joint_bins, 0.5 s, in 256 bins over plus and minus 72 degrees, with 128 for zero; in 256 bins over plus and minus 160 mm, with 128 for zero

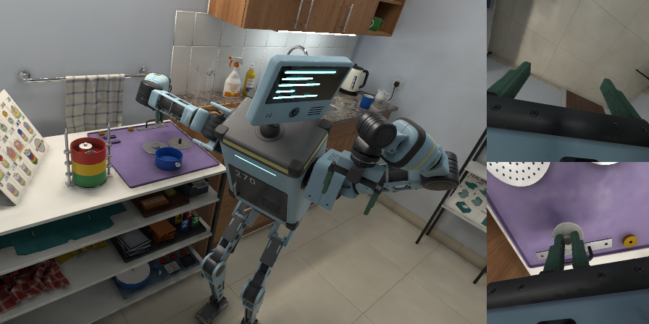R joints 149 76 74 77 -100 -78 -46, -145 -748 85, -1 -1 -100, 96 -29 0, 12. L joints 31 123 40 112 -40 109 -137, 304 341 426, 0 0 -100, 0 100 0, 110. Torso joints 383. Base. Camera 1134 427 921, -78 -38 -50, -53 82 20

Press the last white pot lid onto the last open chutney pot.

119 95 132 157 123 123 131 1 128 128 128 128 128 128 128 255 128 128 128 128
